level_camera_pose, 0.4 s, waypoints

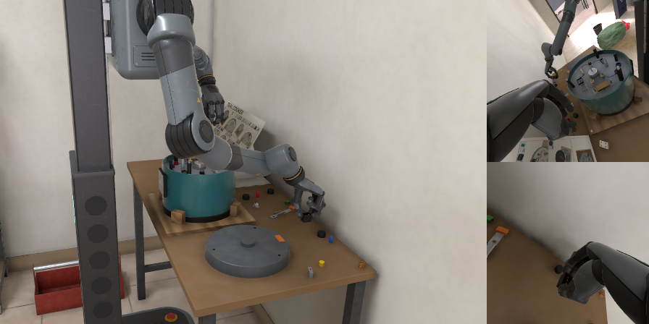R 222 591 1251, 0 100 0, 94 -1 34, 23, tips 16 27 124, 25 67 125, 6 67 124, -13 42 57. L -106 409 1628, 0 100 0, -52 0 85, 17, tips 17 -30 123, 25 -64 124, 6 -63 124, -13 -40 66. Base. Camera 682, 1 33 94, 100 -5 0
R555648563500600500594499534023t500500500i500500500m500500500r500500500 L474602657500600500448500585017t500500500i500500500m500500500r500500500 B500500500

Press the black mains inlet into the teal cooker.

R543631570500600501582500557008t502518495i499490497m500492497
